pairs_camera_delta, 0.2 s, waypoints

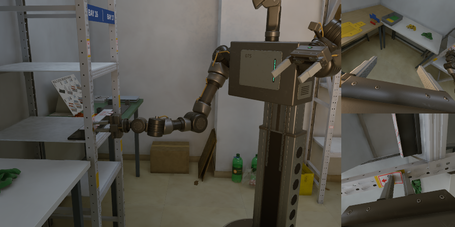R -354 63 1449, -99 4 9, 6 97 24, 23. L 357 -116 919, -77 63 -12, -34 -23 91, 110. Base. Camera 1380, 0 -97 -25

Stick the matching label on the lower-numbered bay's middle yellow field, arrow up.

R: position x=-3 y=+2 z=+0 rotation rx=+0.2 ry=-0.1 rz=+0.5 grip=+8 | L: position x=-1 y=+0 z=+0 | base forward=+0 left=+0 turn_left=+0.0
